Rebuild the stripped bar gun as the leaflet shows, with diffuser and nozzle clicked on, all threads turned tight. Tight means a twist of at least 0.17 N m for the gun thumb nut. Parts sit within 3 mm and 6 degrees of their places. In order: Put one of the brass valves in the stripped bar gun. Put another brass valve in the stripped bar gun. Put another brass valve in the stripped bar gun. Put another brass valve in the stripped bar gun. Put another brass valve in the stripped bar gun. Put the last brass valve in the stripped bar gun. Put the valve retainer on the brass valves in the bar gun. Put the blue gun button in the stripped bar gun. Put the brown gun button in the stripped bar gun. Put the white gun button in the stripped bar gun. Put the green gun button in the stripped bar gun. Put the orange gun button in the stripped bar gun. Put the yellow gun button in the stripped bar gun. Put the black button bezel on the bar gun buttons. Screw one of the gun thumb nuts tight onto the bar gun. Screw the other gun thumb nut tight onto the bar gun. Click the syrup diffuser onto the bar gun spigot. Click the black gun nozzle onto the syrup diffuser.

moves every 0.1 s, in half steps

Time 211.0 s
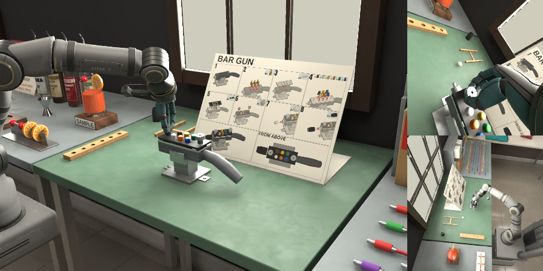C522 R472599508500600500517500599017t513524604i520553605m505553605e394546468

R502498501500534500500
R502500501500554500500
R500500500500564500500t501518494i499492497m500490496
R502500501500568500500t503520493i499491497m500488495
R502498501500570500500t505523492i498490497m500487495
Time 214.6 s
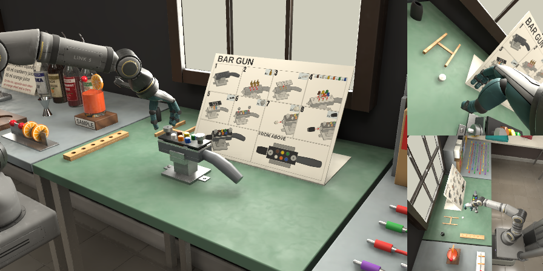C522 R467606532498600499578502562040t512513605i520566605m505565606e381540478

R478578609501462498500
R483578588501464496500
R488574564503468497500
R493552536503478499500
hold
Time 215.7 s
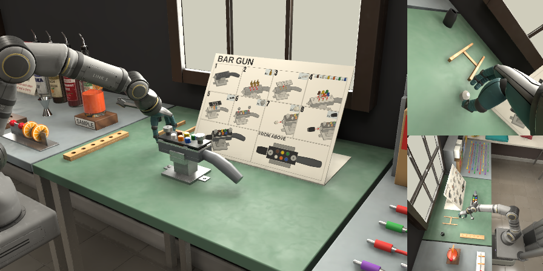C522 R464622547499600500562500579035t512516605i520563605m505562605e393545480

R500530500501498498500t500505500i500496500m500495500
Rt500504500i500496500m500496500
R500510500t500504500i500496500m500495500
R502502501500500500500t500505500i500496500m500495500
Ri500496500m500495500
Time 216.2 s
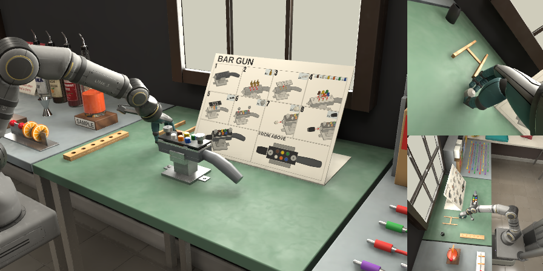C522 R464626547500600501561499579019t513523605i520556605m505554605e394546480

Rt500504500i500496500m500495500
Ri500496500m500497500
R500496500t500500499i500496500m500501500
R500492500496500499500t500502499i501500500m500499499
R498484499486496493500t501514496i499496498m500493497
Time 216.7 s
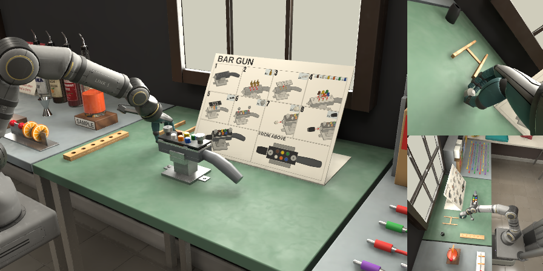C522 R464626547500600500561500579015t513524605i520552606m505552606e394546481

R497478497474490484500t502522493i498492497m500489496
R494474494465484479500t502522492i498490496
R494474487461484478500t502520493m499490496
R492478482459484477500m499489495
R490480480459484477500
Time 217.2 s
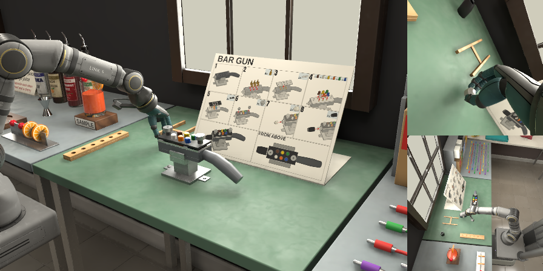C522 R463621545514597479555511583011t513528604i520552605m505551605e388544485

R490482475459482477500
R491484473459482477500
R491486471459482477500
R489488471458482476500
R490488469458482476500
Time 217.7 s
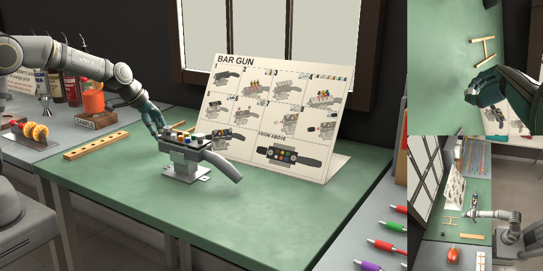C522 R461618538533583455547527584011t513527604i520552605m506551605e382542487

R488488468459484477500
R489490466459484477500
R489490466459484477500
R489490466459482477500
R491490467459482479500
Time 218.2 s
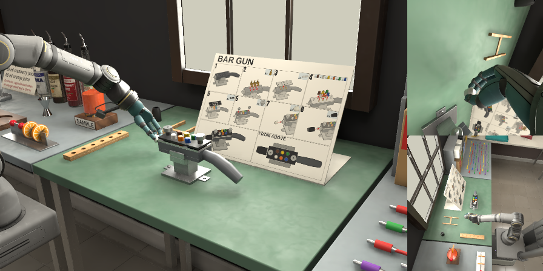C522 R460615531552560439543543580011t513527604i520552605m506551605e378541487

R491492467459482479500
R491494465459482479500
R491494465459482477500
R493494466459482477500
R499496468459482477500
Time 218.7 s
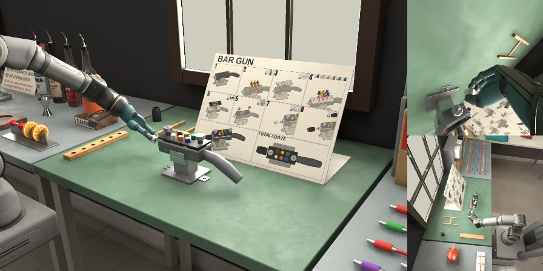C522 R458613524567535434541557571011t513527604i520552605m506551605e374540486

R503498469459482477500
R509500469459482477500t501520492i499491497
R511502474461482479500
R511502483471488485500
Ri498491497m499489494
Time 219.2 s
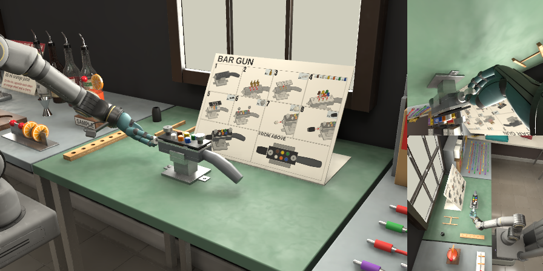C522 R460611518579502438543570557011t513528604i521552605m506551606e375540487

R503500497
hold
hold
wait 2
R503498499502496501500
R505498493501490503500
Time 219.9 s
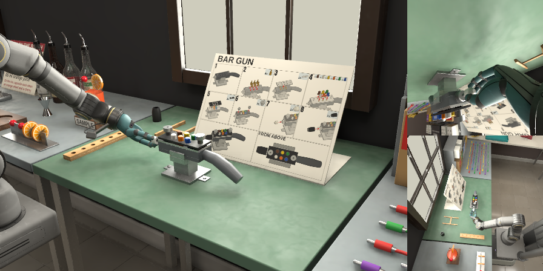C522 R460611518579500439543571556011t513528604i521552605m505551605e375540487

R506498489503488503500
R509500488
R510500491
R512502491
R513500492t501518493
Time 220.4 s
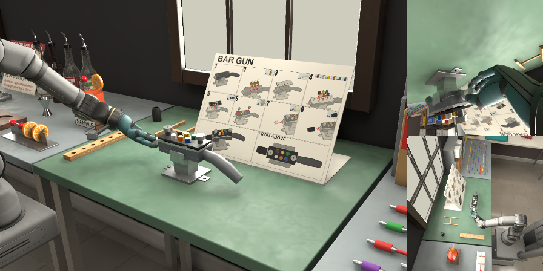C522 R462611516582502443539570559011t513528604i521552605m505551605e373539484

R514500490
R514500490
R512500490
R515500488t501521491i497489496m500488494
R518500485t501524490i497488496m500487494
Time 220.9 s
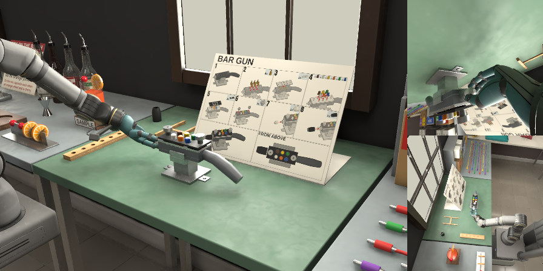C522 R463611515583502444539570560011t513528604i520552605m505550605e374539484

R521500484t502527488i497487495m499486493
R522500480
R525500479
R527498478t504528487m500487494
R503500499500500500500
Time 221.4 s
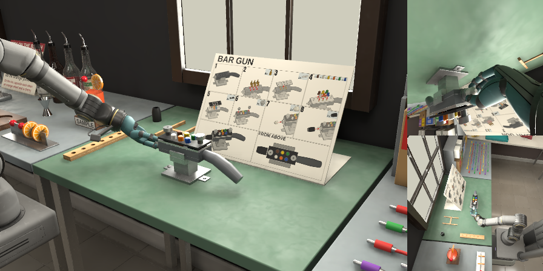C522 R464611514583502444538571560010t512528604i519551604m503549604e374539484

R503500499500502500500
R503500499
hold
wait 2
R503498499
R499498502
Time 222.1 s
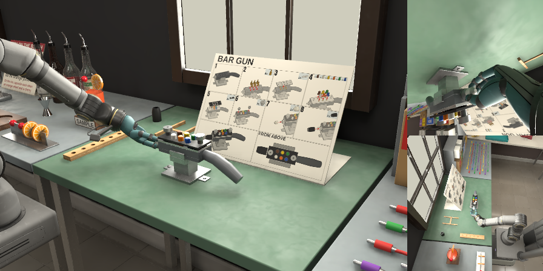C522 R464611514583502444538571560010t512528604i519552604m503549604e374539484

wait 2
Rt502521492i499490497m501490496
Rt502520492
Rt502519493i499490497m501491496
R500500500
R500500500498502499500
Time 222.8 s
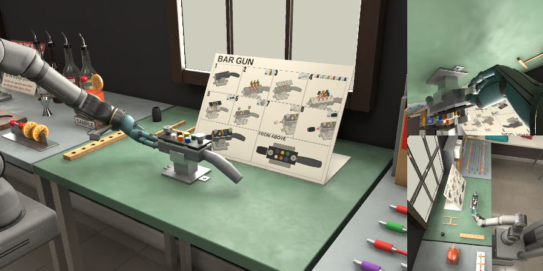C522 R464611514583502444538571560010t513528604i521552605m504550605e374539484

hold
Rt501521492m500490495
R500500500500500500500
Rt500511497i499495499m500495498
Rt500499500i500499500m500499500
Ri500501500m500501500
Rt500499500i500502500m500502500
Rt500499500i500502500m500502500
Rt500498500i500503500m500503500
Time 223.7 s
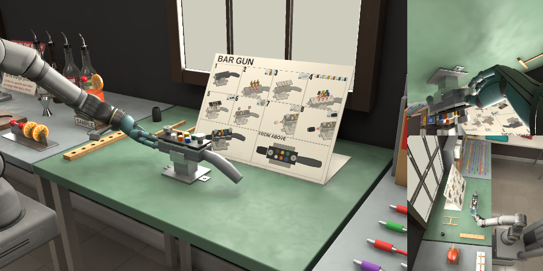C522 R464611514582502443539571559015t513525605i521554605m504552605e374539484

Rt500492500i500508500m500510500
Rt500487500i499513500m501515500
Rt500483500i499516500m501517500
Ri499510500
hold
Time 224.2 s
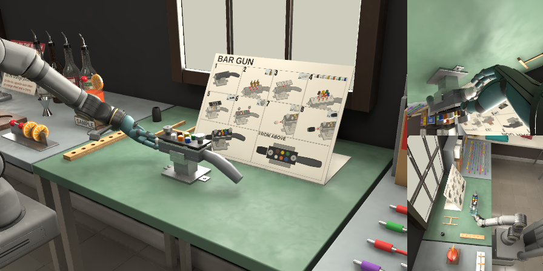C522 R464611514582502443539571559046t513511605i520570606m505569605e374539484

hold
hold
hold
R494500506
R479500516
R472494526507502505500
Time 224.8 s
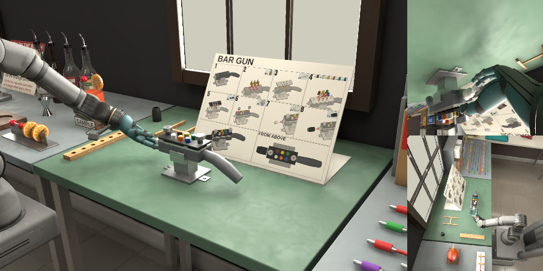C522 R463611515582502443539571559053t513506605i520572606m505572605e374539485

R470484530519504513500
R476474536528506523500
R480470544533508527500
R484472556537508528500
R486478567537506528500
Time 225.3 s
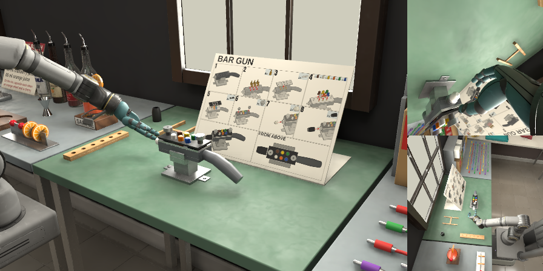C522 R457607524577526442532563571053t513506605i520572606m505572605e370538482

R490482575536506530500
R492484580536504530500
R493486585536506530500
R493488589536506530500
R493492595535504532500
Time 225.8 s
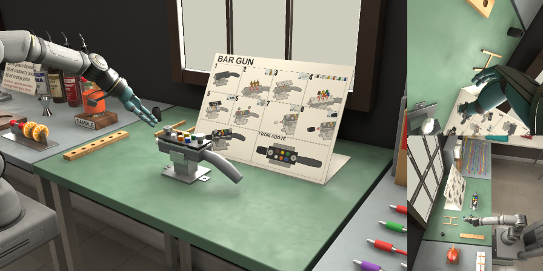C522 R454605542566555450523549584053t513506605i520572606m505572605e373539485

R496494600535504532500
R497494603535504532500
R496494607535504532500
R496494611535502534500
R495496613535502534500
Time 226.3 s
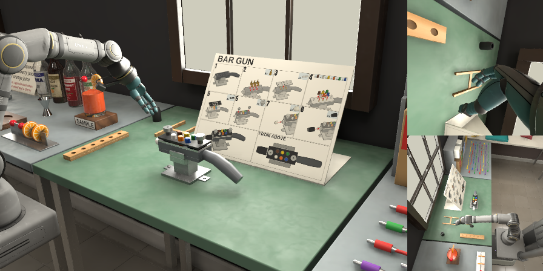C522 R453605564549580465516532594053t513506605i520572606m505572605e382543493

R499496616535502534500
R498498618532504535500
R498502623532504535500
R498508625530504536500
R501516621530504536500
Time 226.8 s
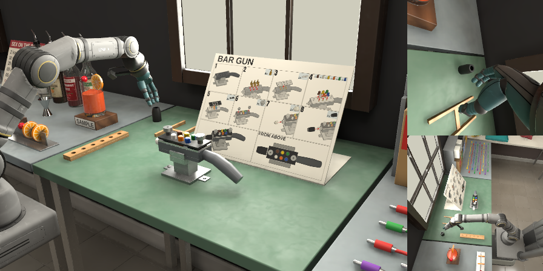C522 R451606590526595483513514598053t513506605i520572606m505572605e395555505

R502526618529502538500
R503540599527502537500
R503554573523504536500
R505550544518504528500
R505532521
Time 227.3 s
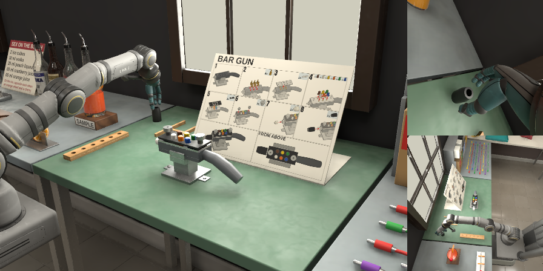C522 R451615607501600498514501599053t513506605i520572606m505572605e403579520

R504514508
hold
R502500501502500501500
hold
hold
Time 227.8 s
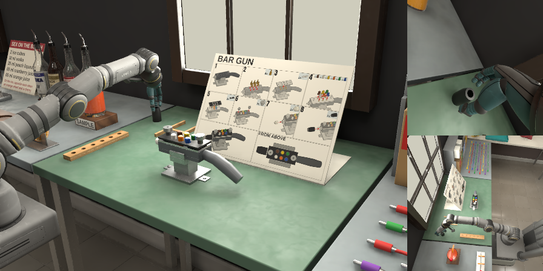C522 R451616608500600500514500599053t513506605i520572606m505572605e404582520

R501510498t500502500i500498500m500497500
R501520498t500504500i500496500m500495500
R501528498i500496500m500495500
R501528498t499504500i500496500m500495500
Rt499504500i500495500m500495500
